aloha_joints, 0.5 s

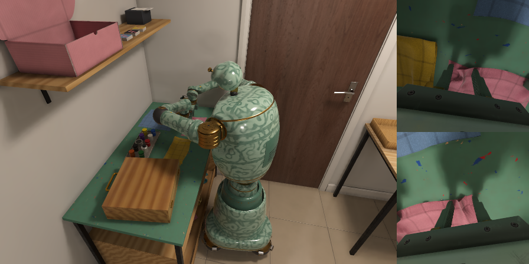R joints 95 41 -99 92 -125 87 7, 560 -216 800, 7 2 -100, 35 -94 1, 41. L joints 101 2 -108 84 112 -86 129, 493 -41 802, 7 2 -100, 36 -93 1, 41. Torso joints 235. Base. Camera -358 926 1750, 48 -64 -60, -81 -59 -2
[1.769, 0.030, -1.881, 1.458, 1.947, -1.503, 2.253, 0.38, 1.662, 0.714, -1.720, 1.608, -2.173, 1.524, 0.122, 0.38, 0.235, 0.000, 0.000, 0.000]

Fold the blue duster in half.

[1.840, 0.044, -1.844, 1.455, 2.042, -1.563, 2.238, 0.38, 1.741, 0.703, -1.707, 1.586, -2.134, 1.601, 0.063, 0.38, 0.235, 0.000, 0.000, 0.000]
